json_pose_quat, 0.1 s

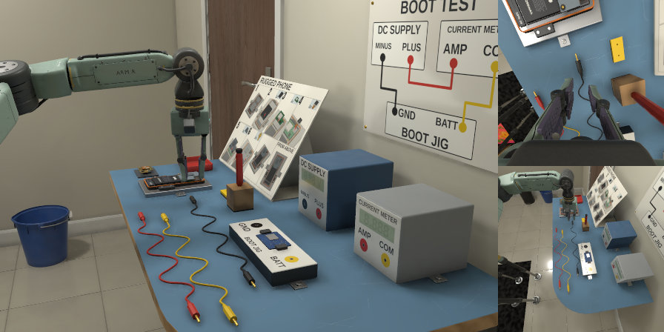R 685 310 91, 2 6 -100, 96 -29 0, 26. Base. Camera 416 -742 408, 35 90 -27, 93 -37 -1
{"arm": {"position": [0.685, 0.310, 0.091], "rotation": [0.018, -0.803, -0.595, -0.025], "gripper": 0.026}, "base": [0.000, 0.000, 0.000]}

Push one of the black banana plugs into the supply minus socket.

{"arm": {"position": [0.688, 0.332, 0.073], "rotation": [0.022, -0.757, -0.652, -0.027]}}
